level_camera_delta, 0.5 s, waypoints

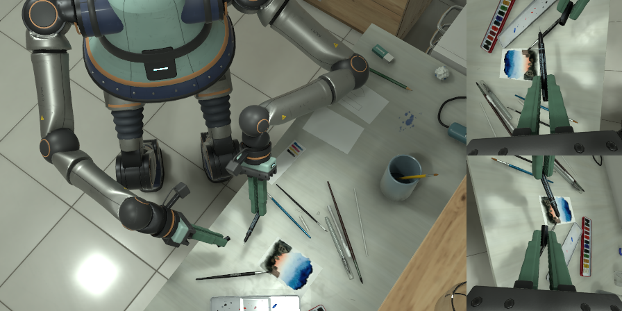R -50 1471 483, 74 67 -3, 45 -52 -72, 10. L 40 1469 556, 5 82 -57, -85 33 41, 9. Camera 1573, -1 90 43, 100 1 0

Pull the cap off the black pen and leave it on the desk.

R528531517536558510490 L534531458503455522491
